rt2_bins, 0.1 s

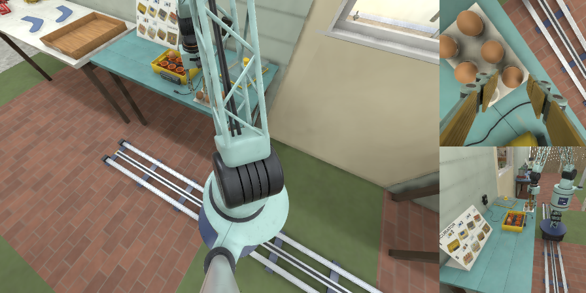R 491 -435 76, -1 0 -100, 70 72 0, 56. Base. Camera 13 153 736, 24 -43 -87, -87 -50 0

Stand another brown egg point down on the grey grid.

0 128 128 122 128 128 128 174 128 128 128
